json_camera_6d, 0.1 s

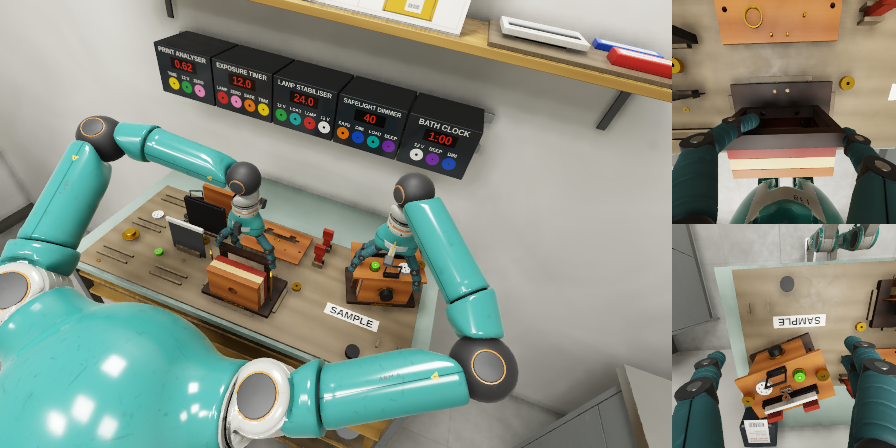R 110 113 782, -13 73 67, -94 -31 15, 126, tips 0 -75 146, 12 74 147, -12 74 147. L -223 75 886, -13 73 68, 91 36 -22, 112, tips 0 70 145, 12 -35 147, -12 -84 142. Base. Camera 823, 13 -72 -68
{"right": {"position": [0.110, 0.113, 0.782], "rotation": [-0.324, 0.612, -0.722, -0.937, -0.314, 0.154], "gripper": 0.126, "thumb": [0.000, -0.075, 0.146], "index": [0.012, 0.074, 0.147], "middle": [-0.012, 0.074, 0.147]}, "left": {"position": [-0.223, 0.075, 0.886], "rotation": [0.402, -0.585, 0.704, 0.906, 0.363, -0.216], "gripper": 0.112, "thumb": [0.000, 0.070, 0.145], "index": [0.012, -0.035, 0.147], "middle": [-0.012, -0.084, 0.142]}, "base": [0.000, 0.000, 0.000]}

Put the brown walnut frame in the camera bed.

{"right": {"position": [0.110, 0.113, 0.782], "rotation": [-0.324, 0.612, -0.722, -0.937, -0.314, 0.154], "gripper": 0.126, "thumb": [0.000, -0.075, 0.146], "index": [0.012, 0.074, 0.147], "middle": [-0.012, 0.074, 0.147]}, "left": {"position": [-0.225, 0.084, 0.881], "rotation": [0.402, -0.585, 0.704, 0.906, 0.363, -0.216], "gripper": 0.097, "thumb": [0.000, 0.053, 0.149], "index": [0.012, -0.034, 0.147], "middle": [-0.012, -0.053, 0.152]}, "base": [0.000, 0.000, 0.000]}
